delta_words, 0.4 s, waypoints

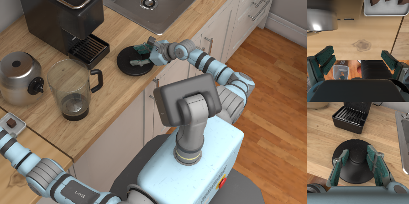R -31 1439 1191, -73 58 35, 34 -13 93, 51. L -450 1366 702, 0 100 0, 59 0 80, 120. Camera 2401, 2 83 56, 100 -2 0

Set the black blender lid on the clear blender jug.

R left 7 up 63 near 7 ccw 5 close 10 L right 0
